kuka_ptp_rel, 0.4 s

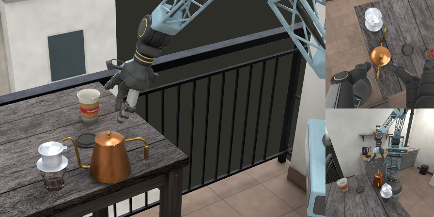R joints -18 32 -40 113 61 38 3, 740 -99 1234, 36 13 -92, 41 -91 3, 44, tips 0 -35 176, 30 122 159, 0 32 178, -30 122 159. Torso joints 738. Camera 317 1315 2062, 18 -86 -49, -98 -21 2

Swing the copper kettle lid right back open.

PTP_REL {A1 1.11, A2 0.21, A3 0.52, A4 0.18, A5 2.46, A6 -0.19, A7 1.12}
GRIP(44.2)
